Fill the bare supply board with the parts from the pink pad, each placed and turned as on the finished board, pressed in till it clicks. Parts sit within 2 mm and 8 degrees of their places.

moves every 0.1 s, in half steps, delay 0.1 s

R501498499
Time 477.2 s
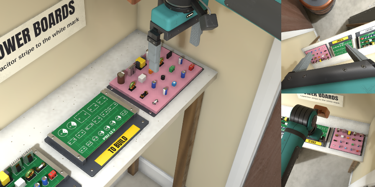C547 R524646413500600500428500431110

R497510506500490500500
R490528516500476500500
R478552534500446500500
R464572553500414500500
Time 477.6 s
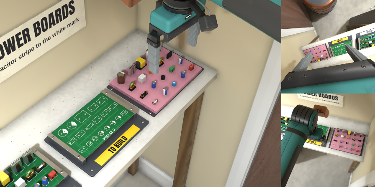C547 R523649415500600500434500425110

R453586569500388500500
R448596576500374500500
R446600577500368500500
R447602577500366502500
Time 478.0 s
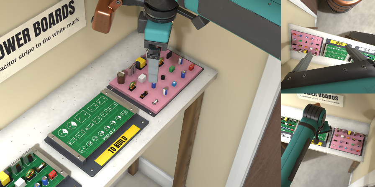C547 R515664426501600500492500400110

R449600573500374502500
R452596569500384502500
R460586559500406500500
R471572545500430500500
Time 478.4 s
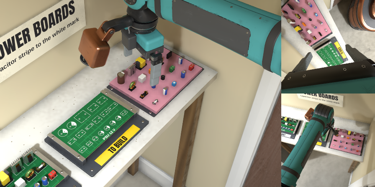C547 R506681439500600500560500420110

R482548527500458500500
R494524511
hold
R502500499
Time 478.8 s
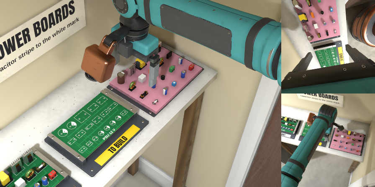C547 R503689444500600500578500438110

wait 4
R500496497
R502494496
hold
hold
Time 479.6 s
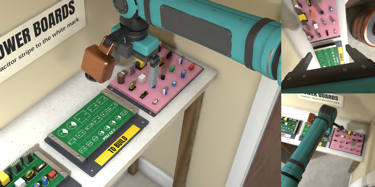C547 R503689443500600500578500438110

hold
hold
E502510
E507535
E513568
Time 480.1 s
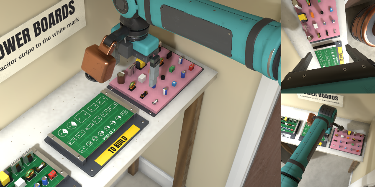C547 R503689443500600500578500438110

E519600
E523618
E523618
E520599
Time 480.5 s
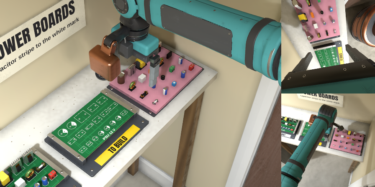C547 R503689443500600500578500438110

E513565
hold
hold
hold
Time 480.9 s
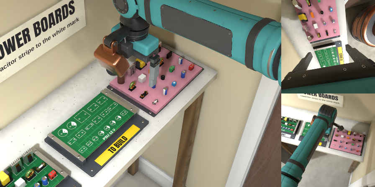C547 R503689443500600500578500438110

hold
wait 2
R496510514500498500460
R488522530500498500460
R477536554500500500460
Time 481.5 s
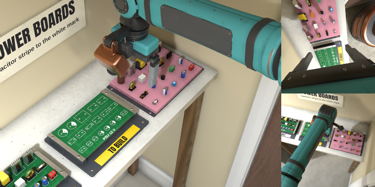C547 R503689444500600500578500438098

R469544570500500500460
R465548578501500502474
R465550579
R473550562
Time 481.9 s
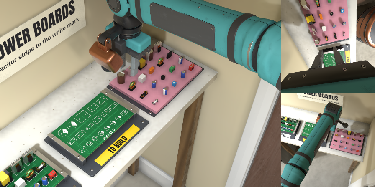C547 R498696454500600499579499438032

R482546545
R490542523
R497532510
R500520500
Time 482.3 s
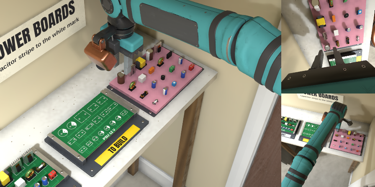C547 R494705463500600500578500438032

hold
hold
hold
R502498499
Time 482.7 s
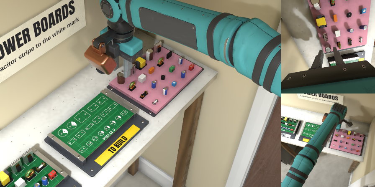C547 R494708464500600500579500438032

hold
R502504499
R502512499
R502522499
R502528499
R500528497
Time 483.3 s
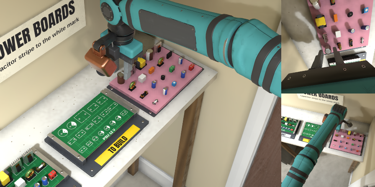C547 R494711464500600500579500438032

R500522497
R500514497
hold
hold
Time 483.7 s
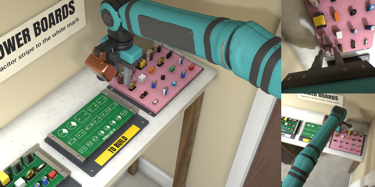C547 R494715463500600500579500438032

hold
R500498500500500500468
hold
hold
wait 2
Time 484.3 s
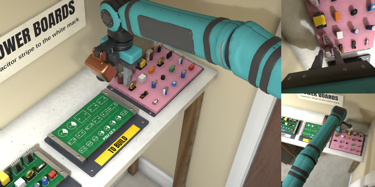C547 R494715464500600500579500438032

hold
hold
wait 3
R502490499
R500482497
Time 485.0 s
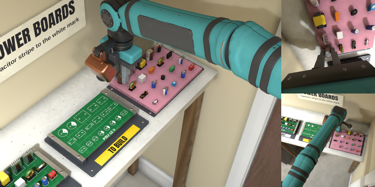C547 R494715464500600500579500438021

R493472485
R480470468
R460468440
R442472416
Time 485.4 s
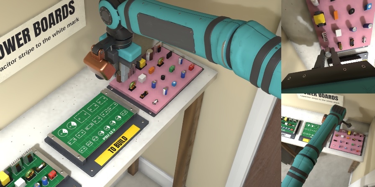C547 R493711462500600500579500438021

R432476401
R429480393
R429486393
R429490393
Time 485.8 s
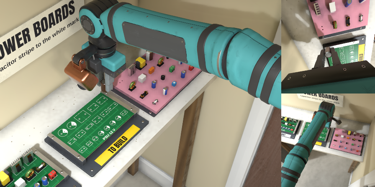C547 R482708447500600500579500438021

R429496393
R429500393
R431502399
R437504407
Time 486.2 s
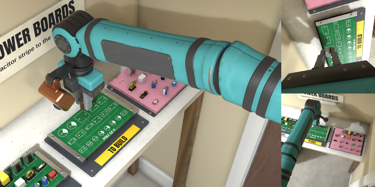C547 R470707429500600500578500438021

R450506427
R466508448
R483512472
R494514489
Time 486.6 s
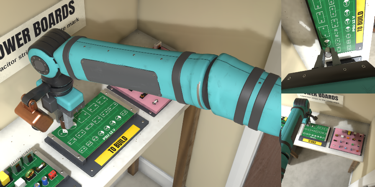C547 R460708415500600500579500438021

R500514497
R502512499
hold
R503504500
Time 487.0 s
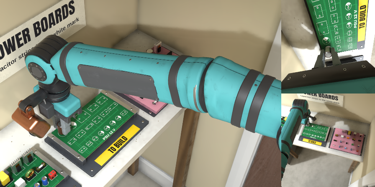C547 R459711414500600500579500438021

hold
hold
R504500499
R506498498
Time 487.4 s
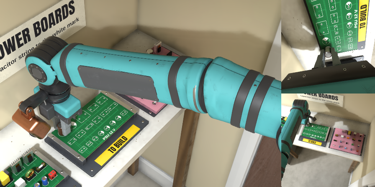C547 R459712414500600500579500438021

R506498501
R502498503
R501498504
R497498502
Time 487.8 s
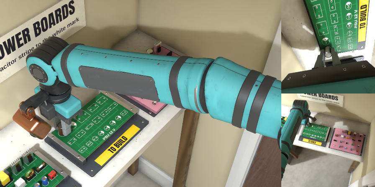C547 R459712414499600500579500438021

R497498500
R496498498
R498498497
R499498496
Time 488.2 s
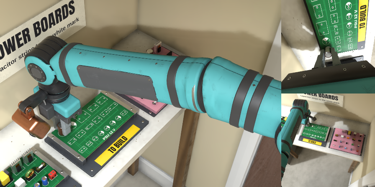C547 R459712414501600500579499438021

R502498496
R505498496
R506498498
R506498501
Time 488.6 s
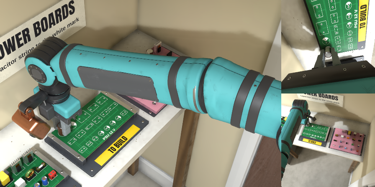C547 R459712414500600500578500438021

R503498500
R500498500
hold
hold
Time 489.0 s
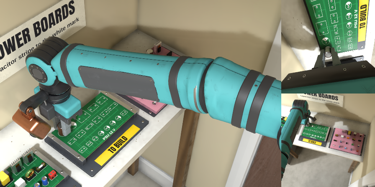C547 R459712414500600500579500438021

R500504500
R502512499
R502518499
R502520499
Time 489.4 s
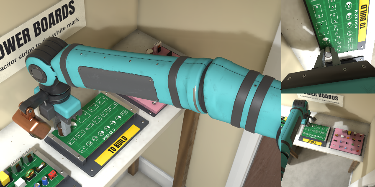C547 R459712414500600500579500438021

R502522499
R502520499
R502508499
R502498499
R502494499
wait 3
R502494499500500500510
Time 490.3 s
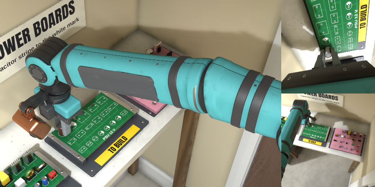C547 R459712414500600500579500438021

R502494499500500500508
hold
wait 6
R504498502
hold
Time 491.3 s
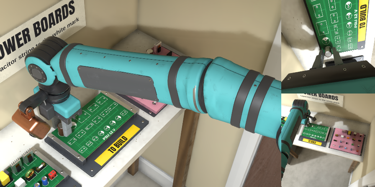C547 R459712414500600500579500438029

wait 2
R502496499
hold
R502490499
R502476499
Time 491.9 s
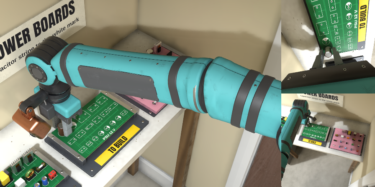C547 R459712414500600500579500438029

R506464508
R516456520
R533458545502500499500
R553464570
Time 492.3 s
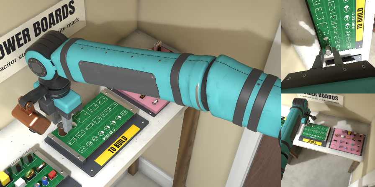C547 R460707415500600500579500438029

R569474591
R578484602503500498500
R580490605
R580496605
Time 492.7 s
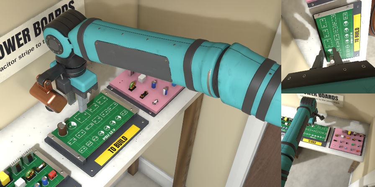C547 R470703428501600501579500438029

R580500605503500498500
R579504603
R579506603505500496503
R578508602
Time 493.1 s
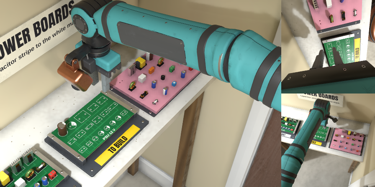C547 R483703446502600502579500438029

R578508602
R576510603503500498500
R577510605
R579510603505500496500
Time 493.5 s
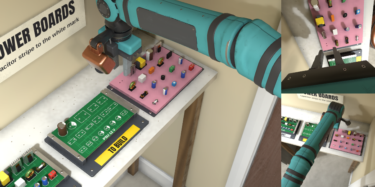C547 R496704464503600503579500438032

R576510600
R573508596
R560508580504500499500
R545506561
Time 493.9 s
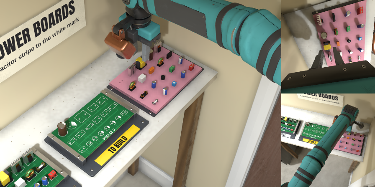C547 R508707481504600505579499438032

R528504536
R515500516
hold
hold
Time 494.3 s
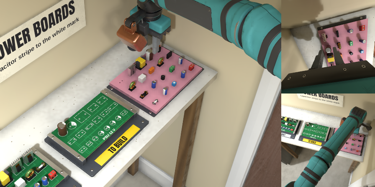C547 R514708490504600506579500438032

hold
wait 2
R498498497
hold
hold
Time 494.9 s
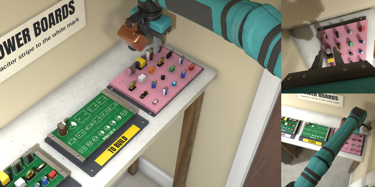C547 R515708490505600506579500438032

hold
R500496497
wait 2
R500506497
R500516497
R500526497
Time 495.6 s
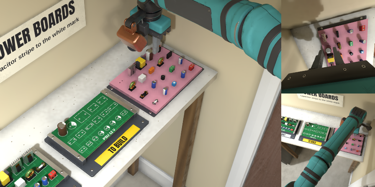C547 R514708490505600506579500438032

R500530497
R500526497
R500520497
hold
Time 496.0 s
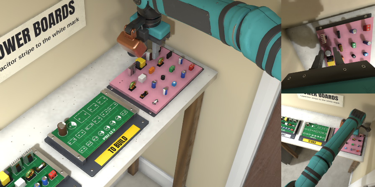C547 R514714489505600506579500438032

hold
hold
hold
R500498500500500500469
hold
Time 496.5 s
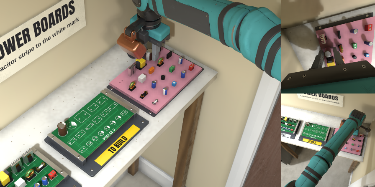C547 R514715489505600506579500438032

hold
hold
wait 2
R500482497
R499466496500504500500
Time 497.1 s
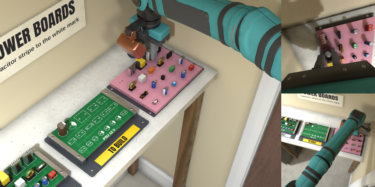C547 R514715490505600506579500438021

R495450484500516500500
R484446467500534500500
R469452440502564499500
R455460416500592500500
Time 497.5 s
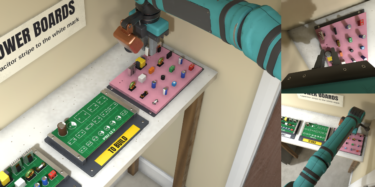C547 R513707487505600505571500429021

R445472400500614500500
R443480395500624500500
R439486395500628500500
R438492395500628500500
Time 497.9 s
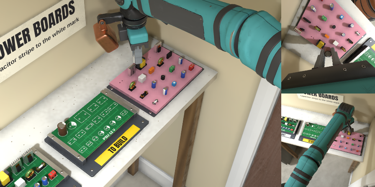C547 R504703471508600501513500401021

R436498397500628502500
R435502400500628502500
R432504403500628500500
R431504404498628501500
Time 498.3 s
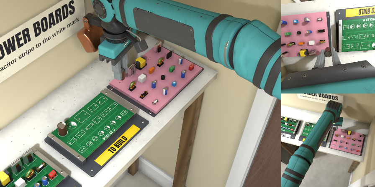C547 R493703454507600496442501418021

R429508405498628501500
R426508407499628502500
R425508411500626500500
R426510414500624500500
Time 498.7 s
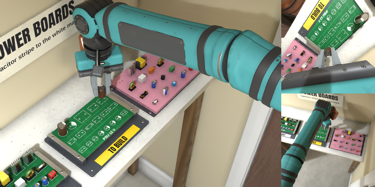C547 R480705438502600492402500480021

R427512417500616500500
R431512422500606502500
R444512438500582502500
R460512456498560501500
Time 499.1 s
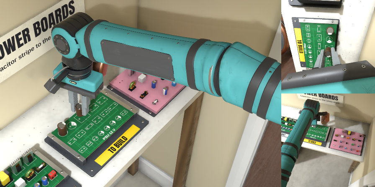C547 R468707424497600493410500545021

R479512475498534501500
R492514488
R499514496
R502514499
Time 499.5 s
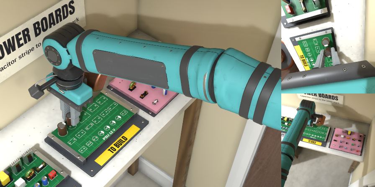C547 R464710420495600494421500562021

hold
hold
R503500500
hold
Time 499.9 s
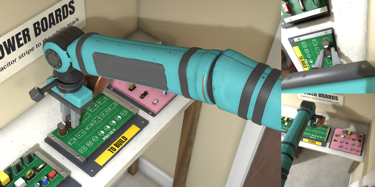C547 R464711420495600494421500562021

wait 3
R504498502
hold
hold
R503506500
R503512500
R500518500502500499500
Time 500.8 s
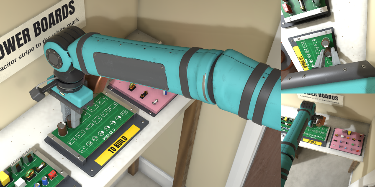C547 R464712420495600493421500562021

R500522500
R501522502
R501520502
R501510502
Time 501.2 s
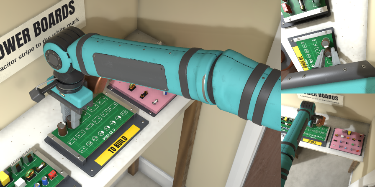C547 R464712420495600494421500562021

R501498502
R501496502
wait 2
R503494500500500500510
R503494500500500500508
hold
